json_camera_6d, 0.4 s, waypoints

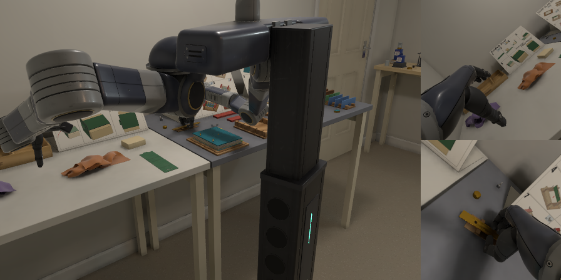R -117 -59 1697, 2 92 38, -63 -29 72, 6, tips 17 31 106, 18 60 108, 6 44 72, -10 40 64, -21 39 58. L -472 14 948, -18 59 79, 31 79 -52, 96, tips 15 12 123, 21 -106 124, 4 -106 125, -13 -107 122, -28 -104 102. Base. Camera 583, -2 -93 -38
{"right": {"position": [-0.117, -0.059, 1.697], "rotation": [-0.778, 0.254, -0.575, -0.628, -0.287, 0.723], "gripper": 0.006, "thumb": [0.017, 0.031, 0.106], "index": [0.018, 0.060, 0.108], "middle": [0.006, 0.044, 0.072], "ring": [-0.010, 0.040, 0.064], "little": [-0.021, 0.039, 0.058]}, "left": {"position": [-0.472, 0.014, 0.948], "rotation": [0.932, -0.153, 0.327, 0.313, 0.794, -0.521], "gripper": 0.096, "thumb": [0.015, 0.012, 0.123], "index": [0.021, -0.106, 0.124], "middle": [0.004, -0.106, 0.125], "ring": [-0.013, -0.107, 0.122], "little": [-0.028, -0.104, 0.102]}, "base": [0.000, 0.000, 0.000]}

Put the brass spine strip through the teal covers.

{"right": {"position": [-0.117, -0.072, 1.692], "rotation": [-0.778, 0.254, -0.575, -0.628, -0.287, 0.723], "gripper": 0.000, "thumb": [0.018, 0.034, 0.105], "index": [0.019, 0.056, 0.106], "middle": [0.006, 0.044, 0.067], "ring": [-0.010, 0.040, 0.060], "little": [-0.020, 0.040, 0.055]}, "left": {"position": [-0.472, 0.013, 0.948], "rotation": [0.932, -0.153, 0.327, 0.313, 0.794, -0.520], "gripper": 0.096, "thumb": [0.015, 0.012, 0.123], "index": [0.021, -0.106, 0.124], "middle": [0.004, -0.106, 0.125], "ring": [-0.013, -0.107, 0.122], "little": [-0.028, -0.104, 0.102]}, "base": [0.000, 0.000, 0.000]}
